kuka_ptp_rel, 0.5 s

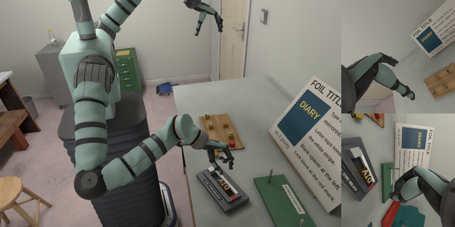R joints -14 54 4 129 36 -81 25, 365 -464 991, 15 -62 -77, 97 23 1, 15, tips 13 20 104, 13 58 105, 5 36 62. L joints 130 34 -90 88 121 -92 108, 465 -52 1310, 0 0 -100, -100 0 0, 81, tips 13 10 103, 18 -89 104, 3 -90 105. Torso joints 351. Base. Camera 140 -924 1554, 13 82 -56, 97 -22 -10

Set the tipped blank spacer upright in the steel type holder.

R: PTP_REL {A1 2.17, A2 -13.99, A3 -19.21, A4 1.88, A5 -24.94, A6 -6.33, A7 4.35}
L: PTP_REL {A1 0.02, A2 -0.16, A3 -0.01, A4 -0.16, A5 0.03, A6 -0.03, A7 0.00}
